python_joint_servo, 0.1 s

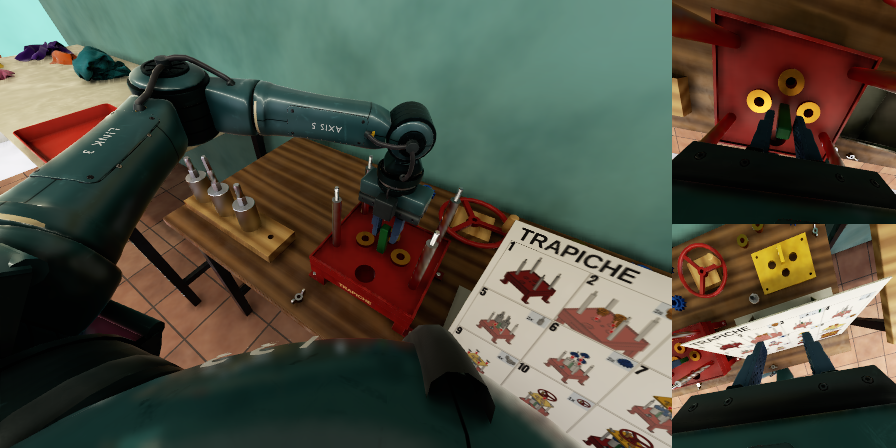R joints 142 80 -109 128 -76 105 -113, 333 -343 344, 23 -9 -97, -34 -94 0, 50. L joints 95 21 -98 98 -86 84 -119, 435 40 164, 0 0 -100, -26 -97 0, 27. Torso joints 326. Base. Head 19 47. Camera 104 26 533, 64 23 -74, 33 -94 0
right.servo_j([2.485, 1.402, -1.897, 2.237, -1.328, 1.837, -1.967])
right.gripper.move(0.050)
left.servo_j([1.658, 0.374, -1.705, 1.712, -1.501, 1.463, -2.074])
left.gripper.move(0.027)
torso.move(0.326)
base.move(0.000, 0.000, 0.000)
head.move(0.340, 0.828)

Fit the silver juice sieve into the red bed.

right.servo_j([2.461, 1.377, -1.907, 2.211, -1.323, 1.816, -1.969])
right.gripper.move(0.040)
left.servo_j([1.672, 0.376, -1.695, 1.712, -1.486, 1.476, -2.077])
